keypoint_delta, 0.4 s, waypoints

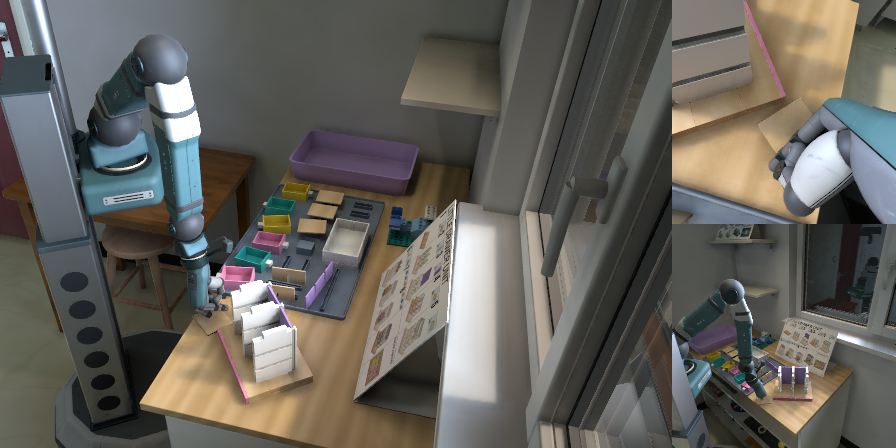R -227 934 995, 49 80 35, -36 55 -75, 0, tips 21 44 80, 17 46 124, 6 43 75. Base. Camera 948, 3 56 83, 100 -5 0

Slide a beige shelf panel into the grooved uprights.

R501505501500499499500499499t500500500i500502501m500501500 B500500500
